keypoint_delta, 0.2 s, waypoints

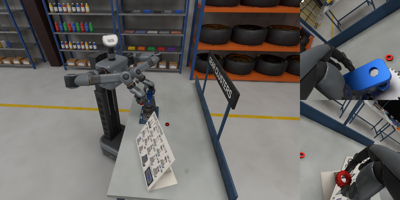R -66 712 963, 1 100 0, 89 -1 -45, 14, tips 16 25 123, 25 67 124, 6 45 63, -14 42 56. L -2 779 1190, 3 100 -5, -100 3 -9, 28, tips 17 -14 123, 26 -72 125, 6 -45 64, -14 -43 57. Base. Camera 1881, 0 58 81, 100 0 0

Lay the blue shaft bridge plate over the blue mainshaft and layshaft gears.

R500500500513499494489499506t507533487i497467484m500500500r500500500 L498514501515500499485501497t503485498i499513497m500500500r500500500 B500500500
